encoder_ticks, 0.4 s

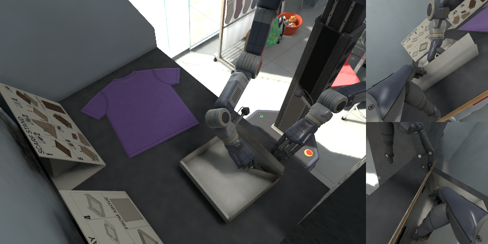R joints -24 47 2 41 37 -82 -64, 497 103 771, -20 2 -98, 6 100 1, 72, tips 17 -12 122, 16 107 123, 6 44 75, -10 40 66, -21 39 60. L joints -29 -30 16 127 -8 -43 18, 389 177 833, 33 -1 -94, -94 6 -33, 96, tips 15 12 123, 21 -106 124, 4 -107 125, -12 -107 122, -28 -104 103. Torso joints 559. Base. Camera 970 356 1738, -34 -47 -82, -77 64 -4
1779,2581,2076,2520,2466,1116,1317,72,17,-12,122,16,107,123,6,44,75,-10,40,66,-21,39,60,1714,1707,2233,3493,1959,1555,2258,96,15,12,123,21,-106,124,4,-107,125,-12,-107,122,-28,-104,103,559,0,0,2048

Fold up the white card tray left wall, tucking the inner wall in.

1778,2578,2077,2509,2466,1124,1311,69,15,-8,123,14,112,120,6,44,75,-10,40,66,-21,39,59,1696,1753,2266,3493,1997,1484,2220,96,15,12,123,21,-106,124,4,-107,126,-12,-107,121,-28,-104,102,559,0,0,2048
